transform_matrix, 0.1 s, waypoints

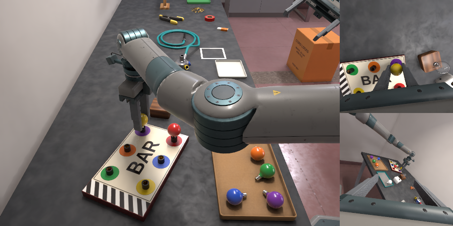R 603 -106 253, 0 97 -26, 91 11 41, 128. L 706 515 60, 0 0 -100, 49 -87 0, 39. Camera 151 827 603, 62 -47 -63, -61 -79 -1
right matrix: -0.419 0.908 0.003 0.603 0.235 0.105 0.966 -0.106 0.877 0.405 -0.258 0.253; gripper: 0.128
left matrix: 0.872 0.490 -0.002 0.706 0.490 -0.872 -0.001 0.515 -0.002 0.000 -1.000 0.060; gripper: 0.039

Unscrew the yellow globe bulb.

right matrix: -0.420 0.908 0.004 0.603 0.235 0.105 0.966 -0.106 0.877 0.407 -0.257 0.253
left matrix: 0.459 0.888 -0.002 0.706 0.888 -0.459 -0.002 0.515 -0.003 0.000 -1.000 0.060; gripper: 0.032
